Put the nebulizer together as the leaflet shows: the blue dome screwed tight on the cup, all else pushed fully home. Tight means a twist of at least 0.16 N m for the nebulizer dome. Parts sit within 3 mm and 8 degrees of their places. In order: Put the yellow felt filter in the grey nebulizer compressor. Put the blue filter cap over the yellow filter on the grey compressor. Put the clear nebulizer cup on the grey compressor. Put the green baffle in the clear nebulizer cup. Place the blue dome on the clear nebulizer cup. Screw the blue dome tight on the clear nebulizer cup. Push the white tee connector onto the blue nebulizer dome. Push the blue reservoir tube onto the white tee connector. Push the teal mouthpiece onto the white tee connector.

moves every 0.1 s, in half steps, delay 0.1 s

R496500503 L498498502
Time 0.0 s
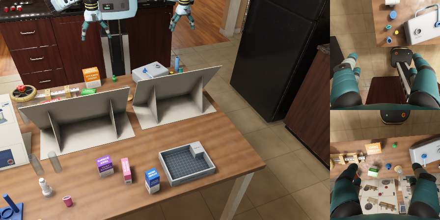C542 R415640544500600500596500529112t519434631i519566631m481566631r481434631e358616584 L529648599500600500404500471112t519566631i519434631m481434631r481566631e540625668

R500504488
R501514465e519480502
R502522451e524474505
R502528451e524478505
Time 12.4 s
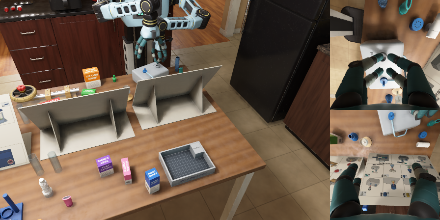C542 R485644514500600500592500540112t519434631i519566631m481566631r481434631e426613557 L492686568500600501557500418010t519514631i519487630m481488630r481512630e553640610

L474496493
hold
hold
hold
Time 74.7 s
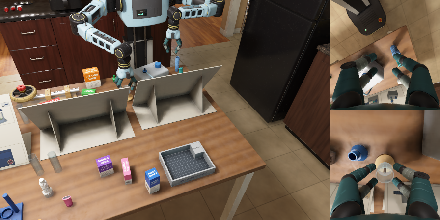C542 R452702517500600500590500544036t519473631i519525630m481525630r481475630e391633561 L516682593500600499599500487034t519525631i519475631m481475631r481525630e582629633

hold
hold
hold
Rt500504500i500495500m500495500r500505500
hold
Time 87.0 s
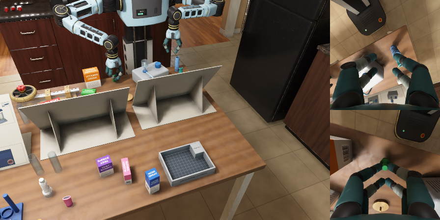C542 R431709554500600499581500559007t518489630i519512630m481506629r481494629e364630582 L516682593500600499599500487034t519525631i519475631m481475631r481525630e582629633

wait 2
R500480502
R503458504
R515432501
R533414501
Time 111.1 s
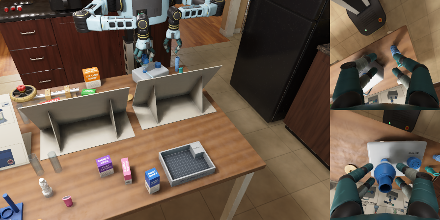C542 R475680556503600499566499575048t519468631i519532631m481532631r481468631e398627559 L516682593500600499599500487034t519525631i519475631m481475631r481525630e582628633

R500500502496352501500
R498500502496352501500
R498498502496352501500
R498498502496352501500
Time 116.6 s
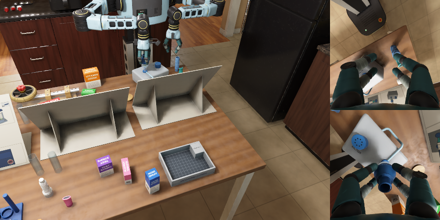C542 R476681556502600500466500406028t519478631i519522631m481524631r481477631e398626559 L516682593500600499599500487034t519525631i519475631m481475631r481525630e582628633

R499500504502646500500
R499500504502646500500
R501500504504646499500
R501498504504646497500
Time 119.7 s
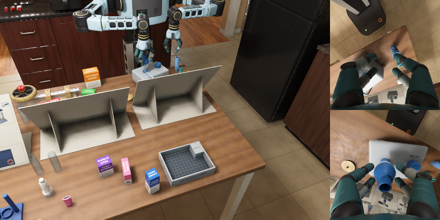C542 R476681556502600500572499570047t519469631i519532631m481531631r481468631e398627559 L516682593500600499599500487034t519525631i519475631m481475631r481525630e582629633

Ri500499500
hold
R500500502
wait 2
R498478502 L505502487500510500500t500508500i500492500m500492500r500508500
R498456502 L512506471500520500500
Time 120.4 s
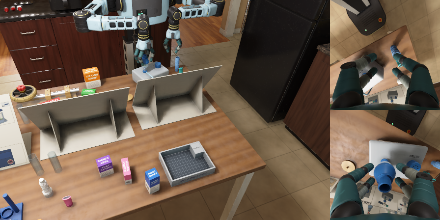C542 R476681556502600500572499570047t519469631i519532631m481531631r481468631e398627558 L516682593500600499599500487034t519525631i519475631m481475631r481525630e582629632

R498428502 L521510451500532500500
R496412501 L526514438500540500500
R485418489 L531516430500544498500
R469436470 L530516428498548498500i500499501r500501501
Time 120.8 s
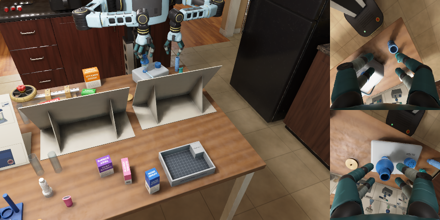C542 R475670556502600499572499570047t519469631i519532631m481531631r481468631e398622559 L520684585500600500595500470049t519533631i519468630m481467631r481533630e581629631

R445466440 L530518428498548498500
R426490415 L530518428498548500500
R412512400500500502500 L530520428498548500500
R407526394 L530520428498548498500
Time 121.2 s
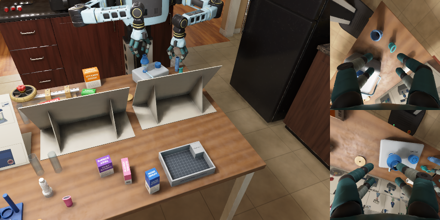C542 R467664546502600500572498570047t519469631i519532631m481531631r481468631e390622561 L525687573500600501584500446050t519533631i519467631m481467631r481534631e578630627

R407536394 L530522428498548498500
R407546396498500502500 L530524428498548498500
R410558398 L531526430498546500500
R417566405 L531528432498546500500
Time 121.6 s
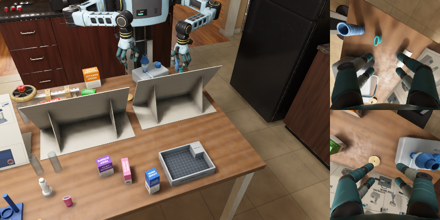C542 R452670529502600501571498570047t519469631i519532631m481531631r481468631e383624565 L529691562500600501566500425050t519533631i519467631m481467631r481534631e574631623

R436564427496500503500 L530534435498548500500
R455556452 L528538439498546498500
R477538476496500503500 L523540452498542498500
L518538468496534499500
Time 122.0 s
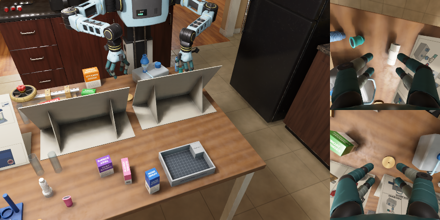C542 R442680517501600500571499570047t519469631i519532631m481531631r481468631e382627566 L534696551500600501545501411050t519533631i519467631m481467631r481533631e568633618

L511526483
hold
L502504500498504498500
hold
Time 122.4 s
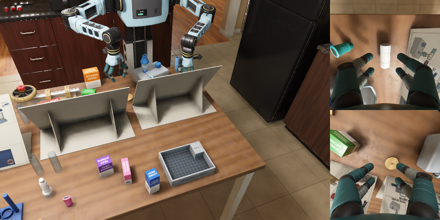C542 R441682516500600500571500570047t519469631i519532631m481531631r481468631e382627566 L535701547500600500534500406050t519533631i519467631m481467631r481533631e566635617

hold
L500498502500500500500
hold
hold
hold
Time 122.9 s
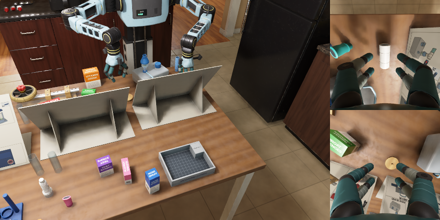C542 R441682516500600500571500570047t519469631i519532631m481531631r481468631e382627566 L535701547501600500534500406050t519533631i519467631m481467631r481533631e566635617

hold
hold
hold
R503498504
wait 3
L503516504t500496501i500504500m500504501r500496500
L503534505t500494499i500510498m500509499r500490498
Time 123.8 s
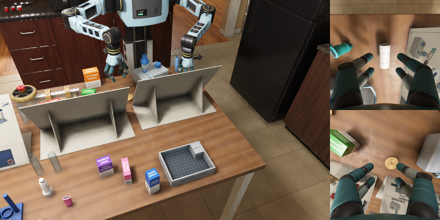C542 R441682517500600499571500570047t519469631i519532631m481531631r481468631e382627566 L535701547501600500534500406049t519532631i519467631m481467631r481533631e566635617

L503550505500500502500t500497500i500504499m500503500r500496499
L503550505t500492499i500512498m500511498r500488498
L503536505t500501501i500498501m500499501r500502501
L503520504
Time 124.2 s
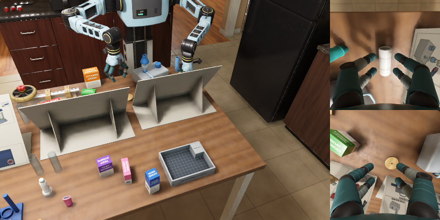C542 R441682516500600500571500570047t519469631i519532631m481531631r481468631e382628566 L536709548500600500534501406033t519526631i519476630m481476630r481524630e565638617

L501506504498500500500m500495501
Li500497500
Lr500501500
hold
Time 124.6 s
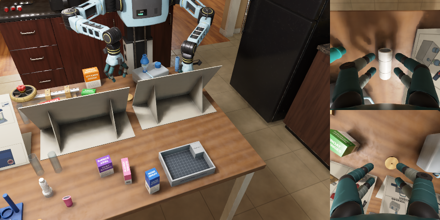C542 R441682517500600499571500570047t519469631i519532631m481531631r481468631e382627566 L536710548500600500534500406042t519529631i519471631m481471631r481529631e565639617

Lt500488500i500512500m500512500r500488500
hold
Lt500491500i500509500m500509500r500492500
Lt500494498i500510497m500510497r500490497
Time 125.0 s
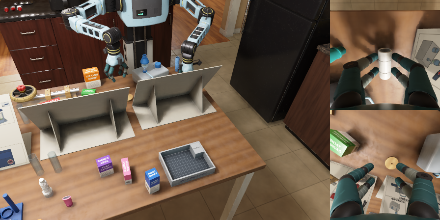C542 R441682516500600500571500570047t519469631i519532631m481531631r481468631e382628566 L536709548500600500534500406025t519520632i519479632m481479632r481521632e565639617

Lt500487494i500521491m500520491r500479491
Lt500481491i500528486m500528486r500472486
Lt500482492i500527487m500527487r500473487
Lt500480491i500531484m500531484r500470484
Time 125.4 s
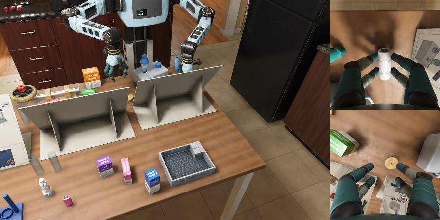C542 R441682516500600500571500570047t519469631i519532631m481531631r481468631e382628566 L536710548500600500534500406022t519518630i519480631m481481631r481519631e565639617

Lt500480491i500533482m500533482r500468483
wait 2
L500480502
L498458502500498500500
L489428504500496500500
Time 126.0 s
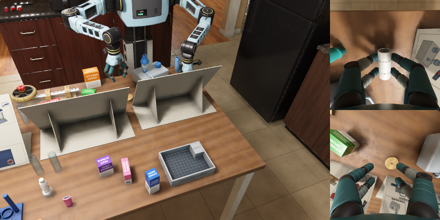C542 R441682516500600500571500570047t519469631i519532631m481531631r481468631e382628566 L536708548500600500534500406022t519518630i519480631m481481631r481519630e566638617

L475408505500492500500
L454392505500490500500
L434386505500488500500
L416388507500488500500e470448473
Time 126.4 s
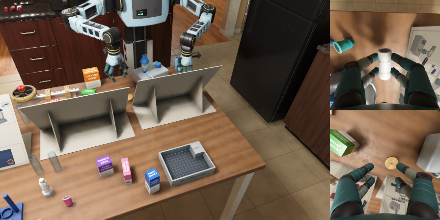C542 R441682517500600500571500570047t519469631i519532631m481531631r481468631e382628566 L531694548500600499538499407022t519518630i519480631m481481631r481519630e566631616

L406392509502486500500e459446468
Re504494497 L398396509502486500500
L394400509502486502500
R500496502 L390404510500488502500
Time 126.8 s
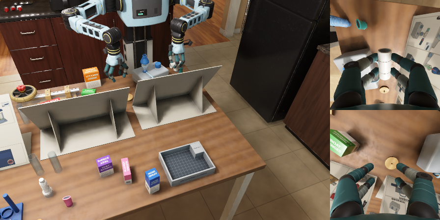C542 R441682517500600500571500570047t519469631i519532631m481531631r481468631e382627566 L516677549500600500545500411021t519518630i519480631m481481631r481519630e559623611

L388410511500488502500
L384414511500486500500
L380418510500486500500
L376426511500486500500
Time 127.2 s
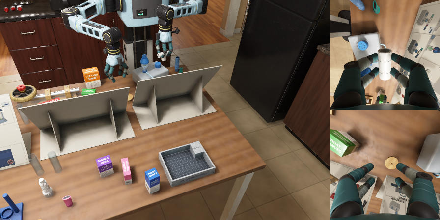C542 R441682516500600500571500570047t519469631i519532631m481531631r481468631e382627566 L498662550500600500551500414021t519518630i519480631m481481631r481519630e547615606

L374436512500488502500
L378456511498488502500
L388478511498488500500
L418504509498490500500
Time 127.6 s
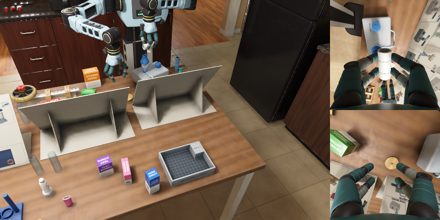C542 R441682516500600500571500570047t519469631i519532631m481531631r481468631e382627566 L478653551500600500557500418021t519518630i519480631m481481631r481519630e530611604

L448522506
L476524505
hold
hold
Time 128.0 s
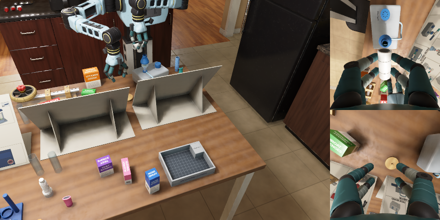C542 R441682516500600500571500570047t519469631i519532631m481531631r481468631e382627566 L469655551500600500560500420021t519518630i519480631m481481631r481519630e524612604

hold
Li500534481
hold
L512504510
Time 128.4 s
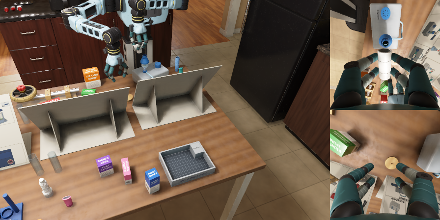C542 R441682516500600499571500570047t519469631i519532631m481531631r481468631e382627566 L468656552500600500560500420021t519518630i519480631m481481631r481519630e524612604

L529516523500498502500
L541526530
L543530532
L532530526
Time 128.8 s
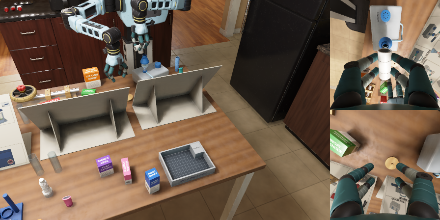C542 R441682516500600500571500570047t519469631i519532631m481531631r481468631e382627566 L472658554499600499561500421021t519518630i519480631m481481631r481519630e533614604

L518526517500500500500
L506520511
L503512505
hold
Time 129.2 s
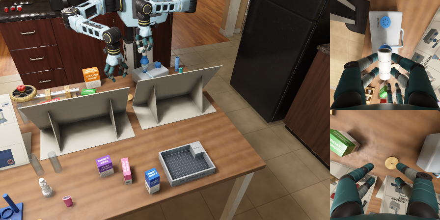C542 R441682516500600500571500570047t519469631i519532631m481531631r481468631e382627566 L475662556499600499561500421021t519518630i519480631m481481631r481519630e536616604

hold
hold
Lt499481492m500534481
L502500502
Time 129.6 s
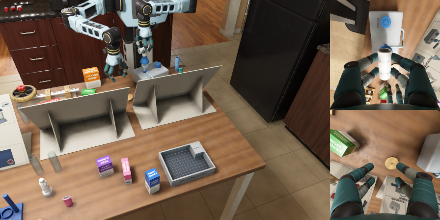C542 R441682516500600499571500570047t519469631i519532631m481531631r481468631e382627566 L475663557499600500561500421021t519518630i519480631m481481631r481519630e536616604

L502508502
L503516504
L503520504
L502520502
L502522502
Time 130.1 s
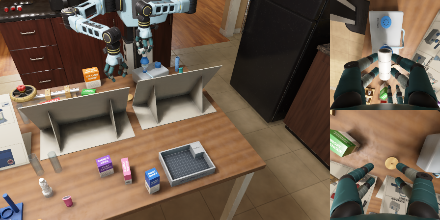C542 R441682517500600499571500570047t519469631i519532631m481531631r481468631e382627566 L475665557499600499561500421021t518518630i519481631m481481631r481519630e537617604

L502520502
hold
L501514504
hold
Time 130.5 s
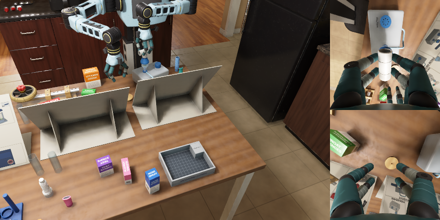C542 R441682517500600499571500570047t519469631i519532631m481531631r481468631e382627566 L476667556499600499561500421021t518519630i519481630m481481630r481519630e537618604

hold
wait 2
L501498504
L501492504
L501490504
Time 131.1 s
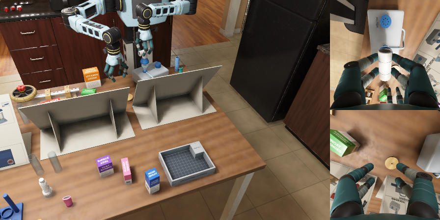C542 R441682516500600499571500570047t519469631i519532631m481531631r481468631e382627566 L476667556499600499561500421021t518519630i519481630m481481631r481519630e537618604

hold
L501492504
hold
hold
